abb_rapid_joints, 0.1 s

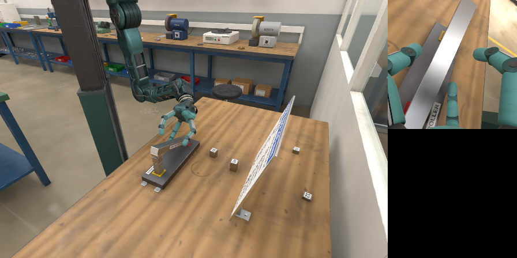R joints 49 0 115 -42 -61 151, 188 -412 94, -58 -64 -50, -74 67 0, 81, tips 0 -59 152, 38 22 153, -38 22 153. Torso joints 698. Base. Camera 128 -1042 540, 19 82 -55, 97 -24 -1
MoveAbsJ [48.8,0.1,114.8,-41.7,-61.0,151.2], vmax, fine, tool0;
g_MoveTo 81.5;
Set_thumb [0.0,-58.7,152.3];
Set_index [38.4,22.1,152.5];
Set_middle [-38.2,22.1,152.8];
Set_torso [698.5];
Set_base [0.0,0.0,0.0];

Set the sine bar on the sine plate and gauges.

MoveAbsJ [42.3,1.1,119.0,-45.0,-68.7,152.0], vmax, fine, tool0;
g_MoveTo 80.7;
Set_thumb [0.0,-54.6,152.3];
Set_index [39.0,22.9,152.8];
Set_middle [-39.0,22.9,152.7];
Set_base [0.3,0.0,0.0];
